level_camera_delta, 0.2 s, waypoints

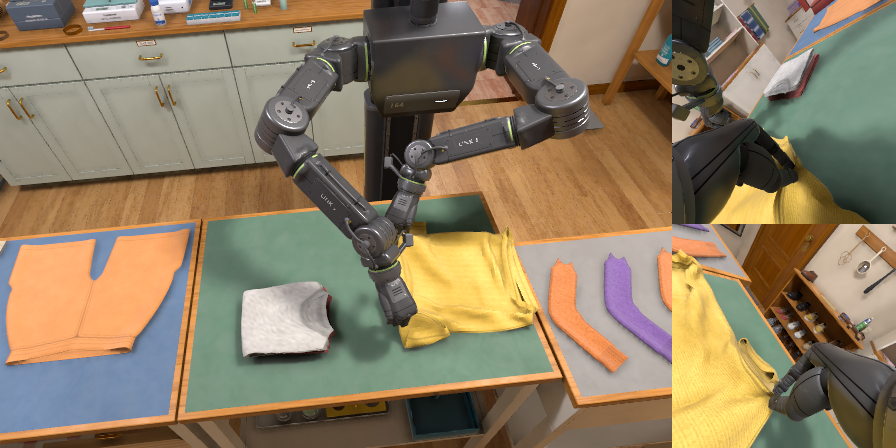R 104 838 437, 1 100 -3, 46 -3 -89, 0, tips 12 26 105, 15 37 104, 5 38 53, -8 36 47, -18 35 43. L 105 836 668, -2 100 -3, 50 4 87, 0, tips 12 -29 105, 14 -41 105, 5 -38 53, -9 -36 47, -18 -35 43. Base. Camera 1695, -3 77 64, 100 4 0

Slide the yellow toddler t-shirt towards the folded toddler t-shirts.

R512478503501499499500t502521493i503484492m500500500r500500500l501499501 L512479499500500500501t503478492i504519490m500500500r500500500l500500500 B500500500
